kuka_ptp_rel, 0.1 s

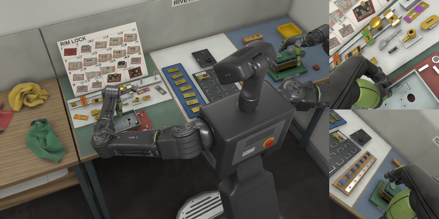R joints 107 117 -86 122 91 -73 6, 301 -489 1101, 0 1 -100, 100 -1 0, 96, tips 15 -12 123, 21 106 124, 4 106 125, -13 107 122, -28 104 102. L joints 61 50 -71 81 65 -62 26, 548 291 874, -26 -1 -97, -96 12 25, 0, tips 15 -40 124, 23 -52 124, 7 -52 126, -10 -43 56, -22 -42 50. Torso joints 470. Base. Camera -518 570 2169, 58 -29 -76, -46 -89 -2

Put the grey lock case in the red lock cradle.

R: PTP_REL {A1 -0.01, A2 0.03, A3 -0.06, A4 0.05, A5 -0.04, A6 0.06, A7 0.01}
L: PTP_REL {A1 -0.18, A2 -0.59, A3 -0.24, A4 0.14, A5 -0.64, A6 0.07, A7 0.87}
L: SET_thumb({thumb_x -1.0, thumb_y 0.1, thumb_z -1.0})
